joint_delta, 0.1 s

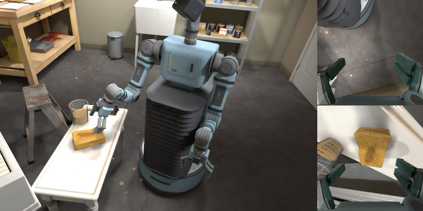R joints 14 13 117 -13 -113 29, 395 -354 617, 26 -42 -87, 63 76 -17, 120. L joints 12 0 103 0 -115 0, 356 212 520, 0 0 -100, 0 100 0, 120. Torso joints 89. Camera 1087 278 1382, -76 -30 -57, -41 91 7

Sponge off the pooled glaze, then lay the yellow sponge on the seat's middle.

done
